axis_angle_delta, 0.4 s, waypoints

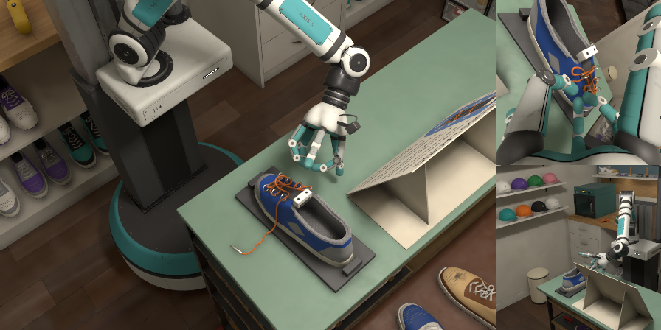R 605 71 125, 26 -77 -59, -96 -26 -7, 12, tips 0 -14 133, 113 -37 129, 8 11 133, -8 11 132, -112 -37 129. Base. Camera 1087 -420 1114, -48 33 -81, 66 75 -8

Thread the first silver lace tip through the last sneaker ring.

position: 0.4 -1.4 -2.1; rotation: -0.04 -0.77 -0.63 0.9; gripper: 1.2; thumb: 0.0 0.0 0.0; index: 0.0 0.0 0.0; middle: 0.0 0.0 0.0; ring: -0.1 0.0 0.1; little: 0.0 0.0 0.0
base: 0.0 0.0 0.0
